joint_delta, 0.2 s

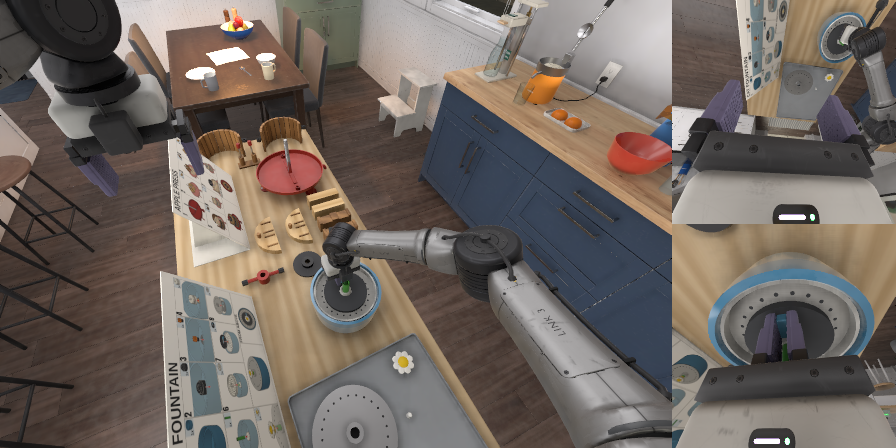R joints 70 25 -103 63 -98 63 -138, 604 -198 959, 0 0 -100, 0 -100 0, 11. L joints 118 17 -101 70 116 -97 52, 588 78 1459, 0 0 -100, 0 -100 0, 94. Torso joints 633. Base. Camera 231 -29 1698, 59 -24 -77, -38 -92 0

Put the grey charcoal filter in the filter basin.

R495497500493499496497489 B500500500
